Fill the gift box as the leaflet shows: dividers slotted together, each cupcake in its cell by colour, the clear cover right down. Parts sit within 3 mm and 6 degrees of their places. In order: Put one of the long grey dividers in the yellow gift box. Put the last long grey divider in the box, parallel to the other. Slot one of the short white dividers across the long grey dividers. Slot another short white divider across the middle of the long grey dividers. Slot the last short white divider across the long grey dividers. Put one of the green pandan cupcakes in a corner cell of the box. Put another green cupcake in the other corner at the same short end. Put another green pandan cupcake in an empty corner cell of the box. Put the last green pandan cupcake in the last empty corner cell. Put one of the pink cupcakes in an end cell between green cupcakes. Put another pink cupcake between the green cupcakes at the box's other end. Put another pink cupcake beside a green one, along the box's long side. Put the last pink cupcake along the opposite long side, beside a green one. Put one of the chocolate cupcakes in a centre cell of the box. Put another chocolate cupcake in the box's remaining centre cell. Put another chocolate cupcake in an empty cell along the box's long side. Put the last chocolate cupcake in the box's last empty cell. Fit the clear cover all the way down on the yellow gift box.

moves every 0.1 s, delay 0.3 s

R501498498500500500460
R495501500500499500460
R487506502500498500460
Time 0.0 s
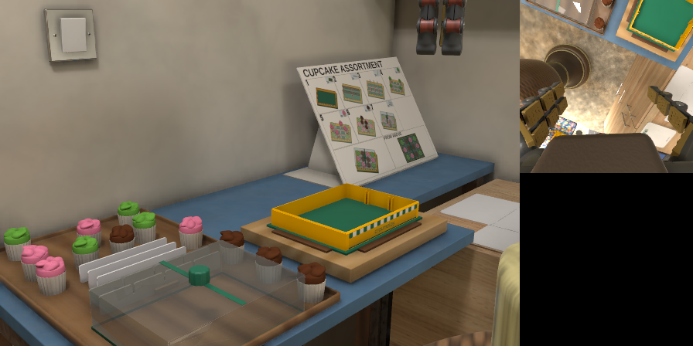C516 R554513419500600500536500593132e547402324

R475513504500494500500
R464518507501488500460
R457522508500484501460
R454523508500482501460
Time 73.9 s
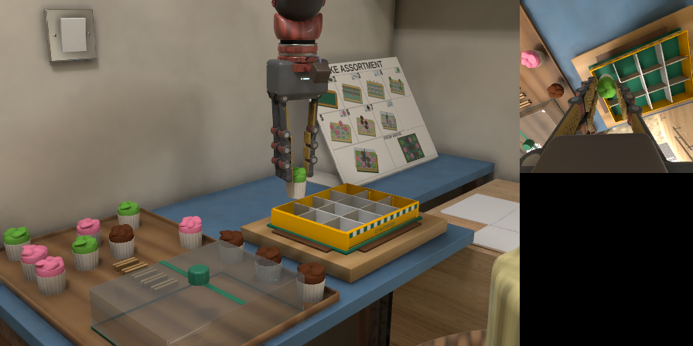C516 R515565481500600500591500541033e530449388

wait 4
R501505498
R501513498
R501520498
R500521499
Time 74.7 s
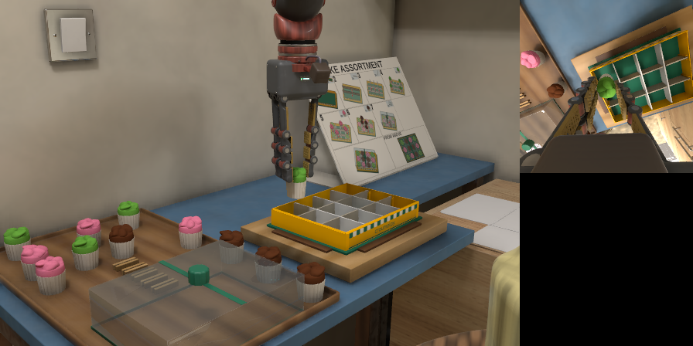C516 R515565481500600500591500541033e530449388

R500517498
R501512498
R501507498
R501505498
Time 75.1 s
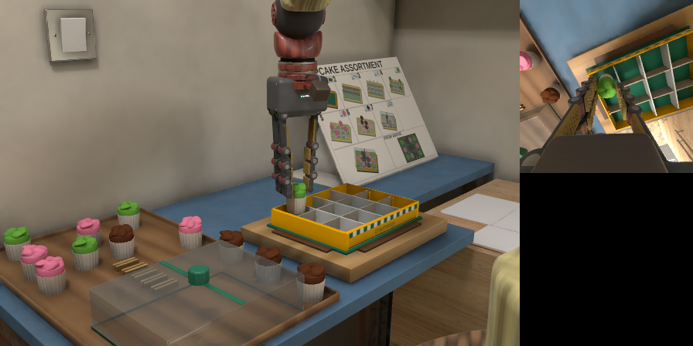C516 R516573482500600500591500541033e530453390

hold
R500499499
hold
hold
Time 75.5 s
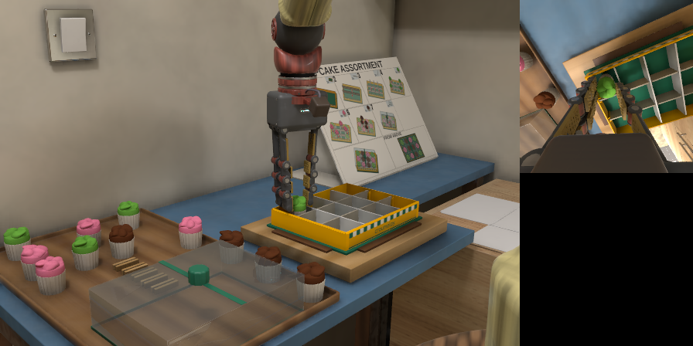C516 R516578481500600500591500541033e529455391

R501499498500500500511
hold
hold
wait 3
R500497499
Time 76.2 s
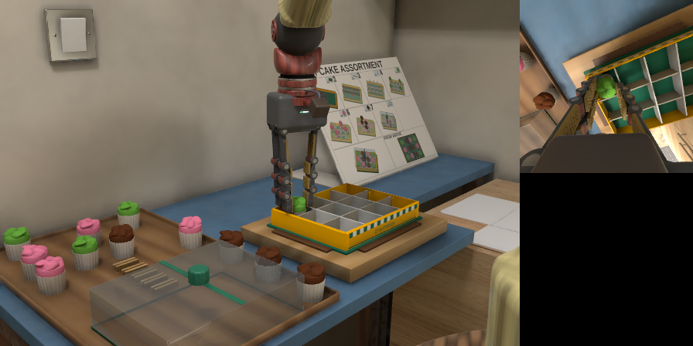C516 R516578481500600500591500541033e529456392

hold
hold
hold
R501491499
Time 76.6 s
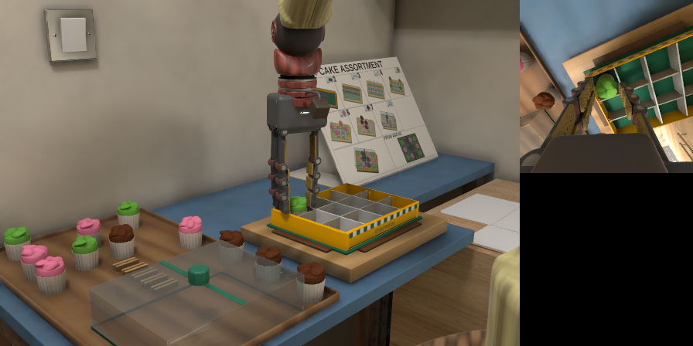C516 R516578481500600500591500541044e529456392

R499484498
R491480496
R480482492500501500508
R466486487500502500500
R455491483500503500500
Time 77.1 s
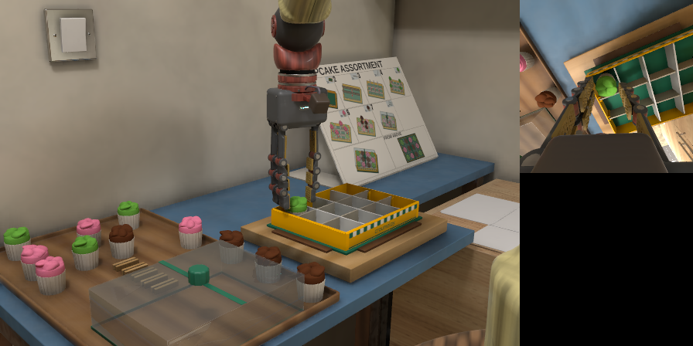C516 R515575481500600500591500541044e529454391

R449494482500503500500
R448496482500503500500
R448496482500503501500
R448497481500503501500
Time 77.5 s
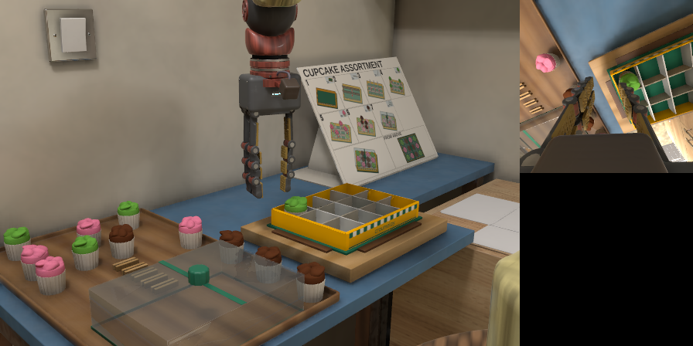C516 R501570477500600500592500538044e523450387

R449497481500503501500
R448498482500503501500
R448498482500503500500
R449499481500503500500
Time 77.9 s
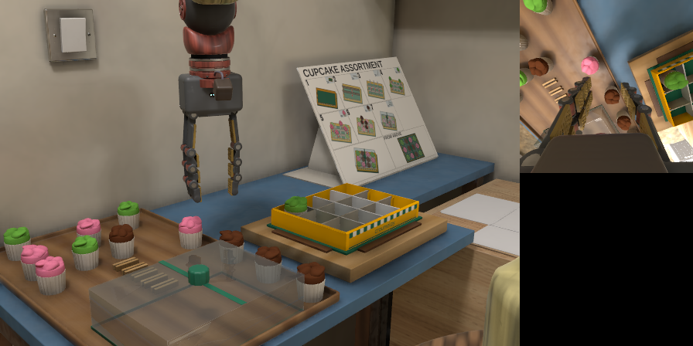C516 R478569469500600500594500534052e511449383

R449499482500503501500
R450500482500503501500
R456502484
R464503487500502501500
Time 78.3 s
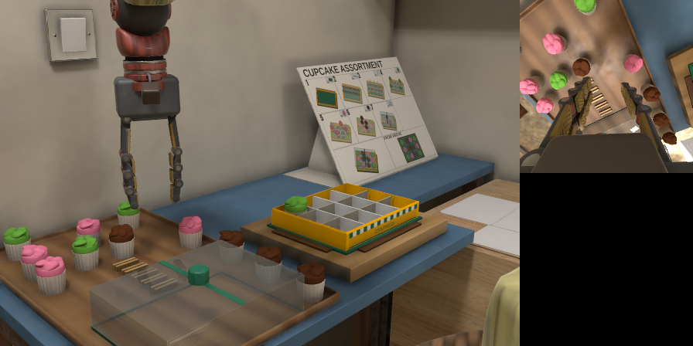C516 R455569461501600500596499530052e499451379

R476506491
R486506493
R495503496
hold
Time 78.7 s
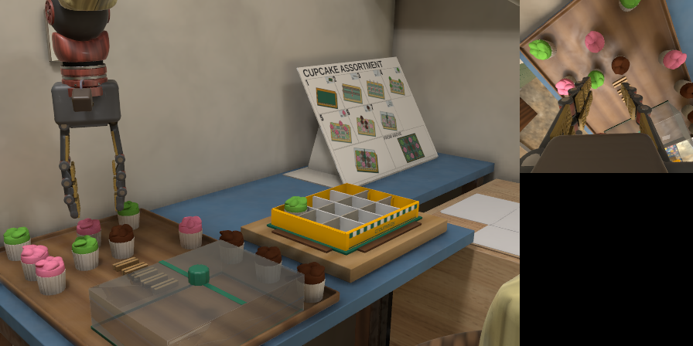C516 R437571456501600500596499527052e489456376

hold
hold
R500505499
R500512500
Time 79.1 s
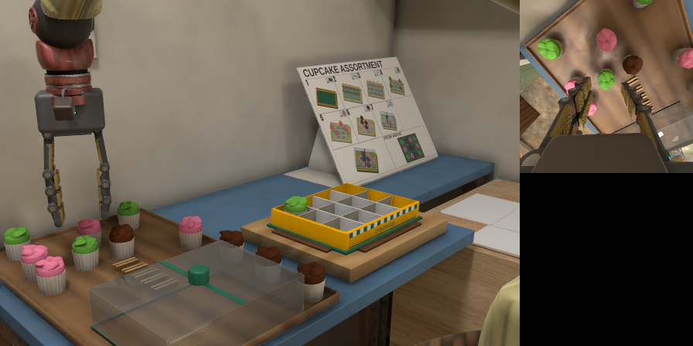C516 R432573454500600500597500526052e487458376

R501519499
R501520499501500500500
R501517498
R501511498
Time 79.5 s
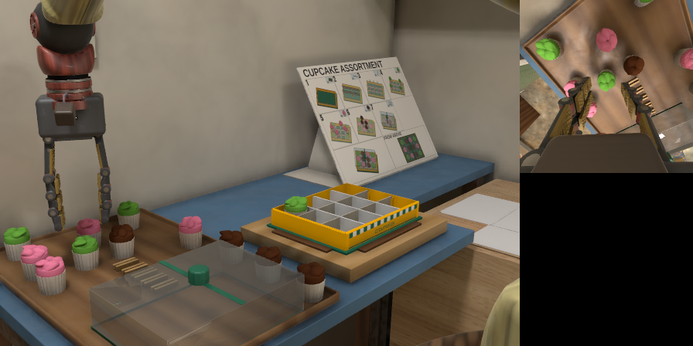C516 R432575454500600500597500526052e487460377

R501505498
hold
hold
R501497499500500500478
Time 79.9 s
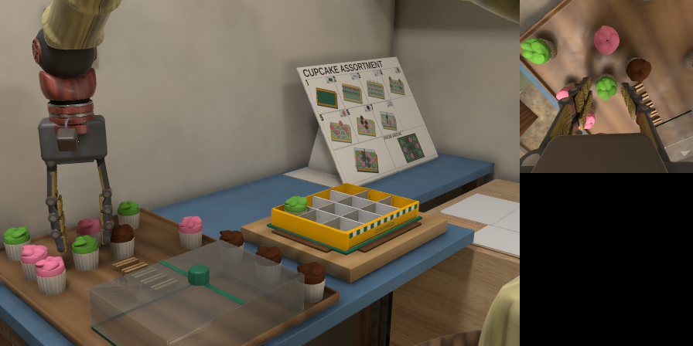C516 R431584454500600500597500526052e486464378

hold
hold
hold
hold
hold
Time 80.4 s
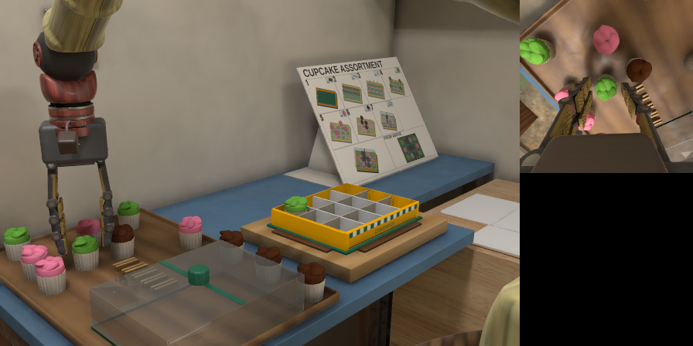C516 R432585454500600500597500526052e486465378

hold
hold
hold
hold
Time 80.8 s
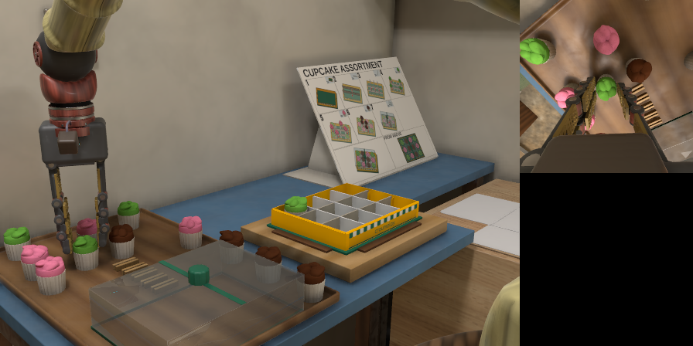C516 R432584454500600500597500526036e486465378

R501490498
R501479498
R504465499
R511458499
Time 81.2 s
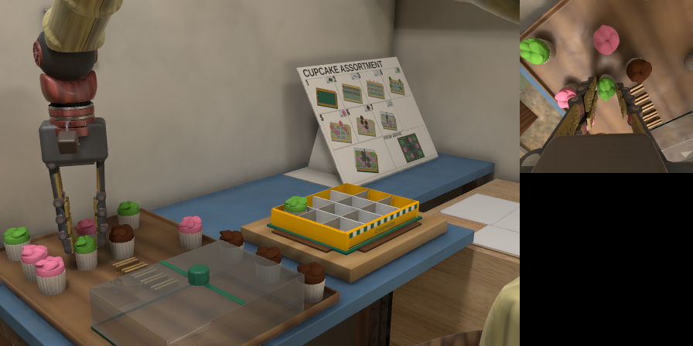C516 R432584454500600500597500526033e486465378

R524461501
R537470502
R547484503
R551493504
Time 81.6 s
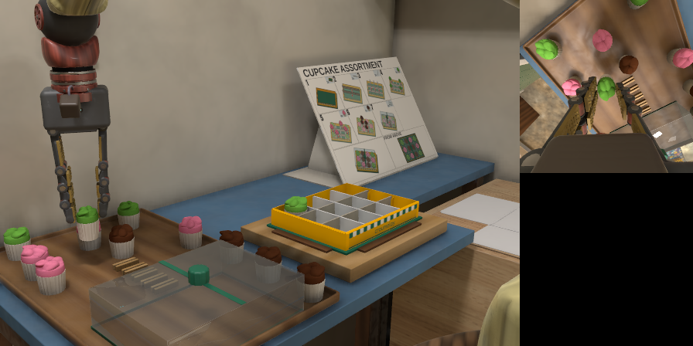C516 R435570454500600501597500526032e488456376

R553499503
R553498503
R553497503
R553498503
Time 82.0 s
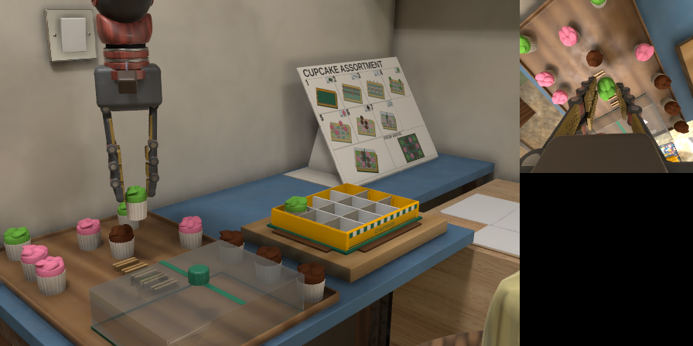C516 R455565456499600500597500526032e499446375

R552498503
R553498503
R553498503
R553498503
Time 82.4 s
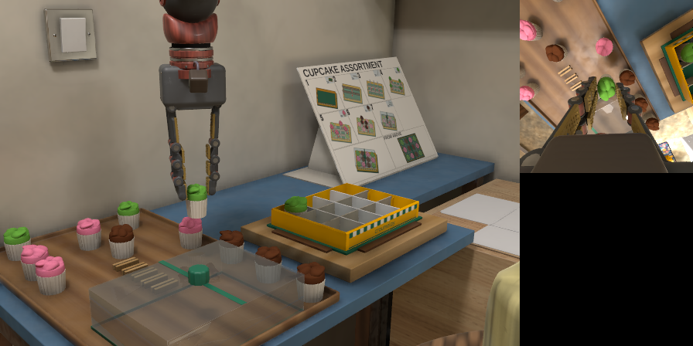C516 R478565458499600500597500526032e511440375

R552497503
R552498503
R552498503
R550499503
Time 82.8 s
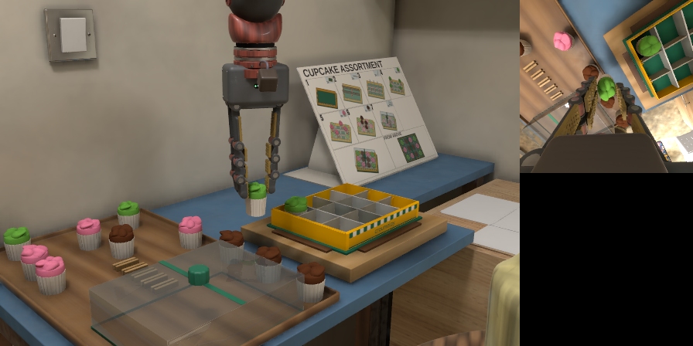C516 R498565460499600500597500526032e522437375

R544498503
R537498502
R526497501
R517497500
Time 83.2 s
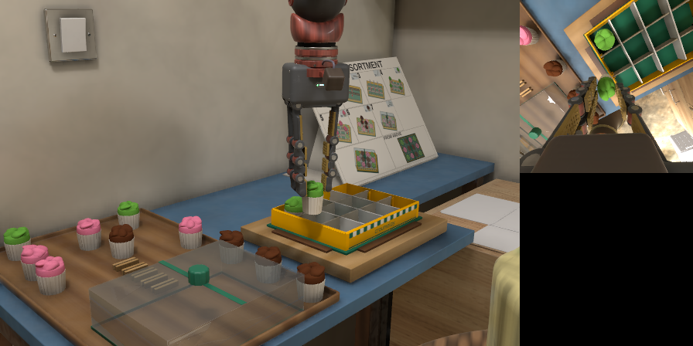C516 R523565462499600500597500526032e533436376

R508498499
R503498499
R500498499
hold
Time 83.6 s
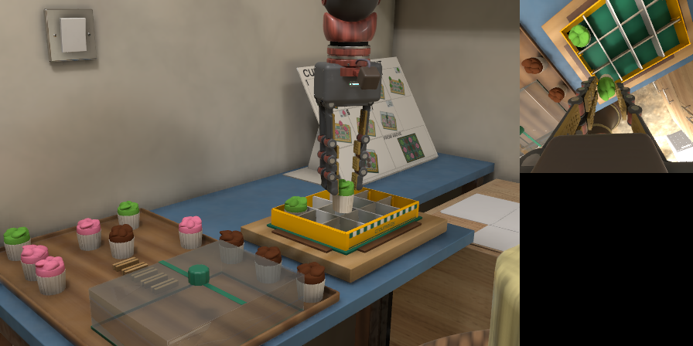C516 R533565463500600500597500526032e539436376

hold
hold
R501505498
R501513498
R501520498
